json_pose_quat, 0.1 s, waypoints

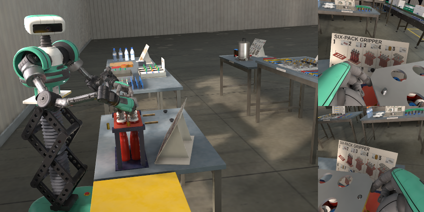R 568 -306 323, -21 66 -72, 95 30 0, 32, tips 15 14 124, 15 80 125, 7 43 74, -10 40 67, -21 39 60. L 490 -42 312, 21 -66 -72, -95 -30 0, 32, tips 16 -15 124, 15 -79 125, 6 -43 74, -10 -40 66, -21 -39 60. Base. Camera 1014 -1834 799, -17 94 -28, 99 16 -5
{"right": {"position": [0.568, -0.306, 0.323], "rotation": [0.300, -0.549, -0.749, -0.218], "gripper": 0.032, "thumb": [0.015, 0.014, 0.124], "index": [0.015, 0.080, 0.125], "middle": [0.007, 0.043, 0.074], "ring": [-0.010, 0.040, 0.067], "little": [-0.021, 0.039, 0.060]}, "left": {"position": [0.490, -0.042, 0.312], "rotation": [0.223, 0.747, -0.549, 0.303], "gripper": 0.032, "thumb": [0.016, -0.015, 0.124], "index": [0.015, -0.079, 0.125], "middle": [0.006, -0.043, 0.074], "ring": [-0.010, -0.040, 0.066], "little": [-0.021, -0.039, 0.060]}, "base": [0.000, 0.000, 0.000]}

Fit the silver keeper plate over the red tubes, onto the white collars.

{"right": {"position": [0.568, -0.305, 0.324], "rotation": [0.299, -0.548, -0.750, -0.220], "thumb": [0.015, 0.013, 0.124], "index": [0.016, 0.080, 0.125], "ring": [-0.010, 0.040, 0.066], "little": [-0.022, 0.040, 0.059]}, "left": {"rotation": [0.223, 0.746, -0.551, 0.301], "thumb": [0.017, -0.015, 0.125], "index": [0.015, -0.079, 0.126], "middle": [0.006, -0.044, 0.074]}}
